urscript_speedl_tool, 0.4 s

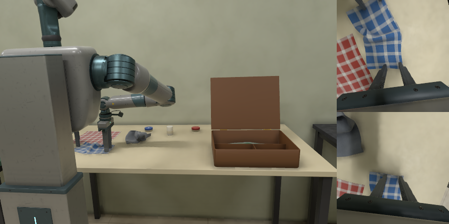R -363 515 1372, -2 100 1, -11 1 -99, 43. L -571 517 1423, 3 100 0, -39 1 -92, 43. Base. Camera 535, -1 23 97, 100 4 0

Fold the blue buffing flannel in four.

speedl(in_tool([0.001, 0.000, 0.006, 0.00, 0.00, 0.00]), a=5) # right
rq_move(162) # right
speedl(in_tool([0.000, 0.000, 0.006, 0.00, 0.00, 0.00]), a=5) # left
rq_move(161) # left
set_base([0.000, 0.000, 0.000])
